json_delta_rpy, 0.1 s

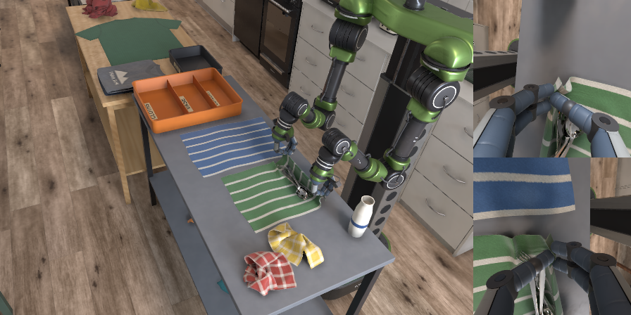R 396 -69 71, -31 0 -95, -95 2 31, 0, tips 0 -6 143, 12 7 145, -12 7 145. L 386 183 69, -30 0 -95, 95 11 -30, 0, tips 0 6 143, 12 -6 145, -12 -7 145. Base. Camera 1150 924 1083, -35 -67 -65, -90 42 5

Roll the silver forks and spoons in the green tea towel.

{"right": {"position": {"x": 1.3, "y": -0.1, "z": 1.3}, "rotation": {"roll": 0.0, "pitch": 0.5, "yaw": -0.1}}, "left": {"position": {"x": 1.6, "y": 0.0, "z": 1.1}, "rotation": {"roll": 0.0, "pitch": 0.5, "yaw": 0.0}}}
